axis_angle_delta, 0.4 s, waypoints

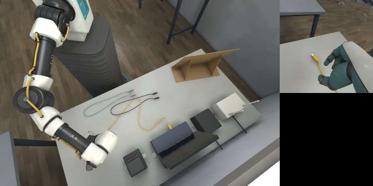R 167 -657 941, -11 -27 -96, -96 28 3, 14, tips 15 26 125, 15 67 125, 6 43 74, -10 40 66, -21 39 59. Base. Camera 421 -626 1682, -3 39 -92, 99 11 1

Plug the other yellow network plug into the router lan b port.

position: 0.1 0.0 -6.5; gripper: 1.3; thumb: 0.0 0.0 0.0; index: 0.0 0.0 0.0; middle: 0.0 -0.1 0.0; ring: 0.0 0.0 0.0; little: 0.0 0.0 0.0
base: 0.0 0.0 0.0
